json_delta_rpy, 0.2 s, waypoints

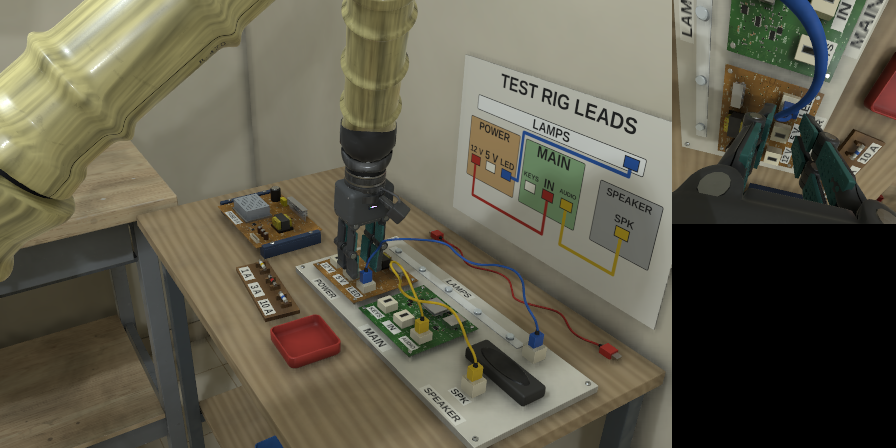R 690 -403 67, 6 7 -100, -78 62 -1, 32. Base. Camera -207 -727 645, 82 33 -47, 37 -93 -1

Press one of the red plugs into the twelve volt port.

{"arm": {"position": {"x": 0.1, "y": 0.4, "z": 33.5}, "rotation": {"roll": -0.1, "pitch": 0.0, "yaw": 0.0}}}
